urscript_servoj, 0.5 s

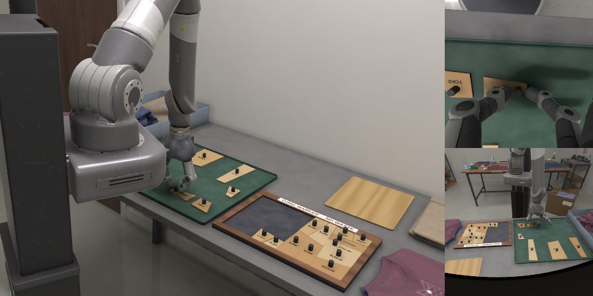R joints -37 44 5 127 -16 10 -61, 353 271 34, -1 2 -100, -38 93 3, 22, tips 0 -23 176, 30 125 157, 0 22 178, -30 125 157. Torso joints 857. Base. Camera -195 -849 713, 49 77 -40, 86 -51 8
servoj([-0.6456, 0.7711, 0.0872, 2.2183, -0.2831, 0.1736, -1.0566])
rq_move(219)
set_thumb([0.000, -0.023, 0.176])
set_index([0.030, 0.125, 0.157])
set_middle([0.000, 0.022, 0.178])
set_ring([-0.030, 0.125, 0.157])
set_torso([0.857])
set_base([0.000, 0.000, 0.0000])

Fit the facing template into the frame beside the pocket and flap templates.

servoj([-0.6457, 0.7739, 0.0866, 2.2181, -0.2826, 0.1700, -1.0559])
rq_move(237)
set_thumb([0.000, -0.018, 0.176])
set_middle([0.000, 0.016, 0.178])
set_ring([-0.030, 0.124, 0.157])
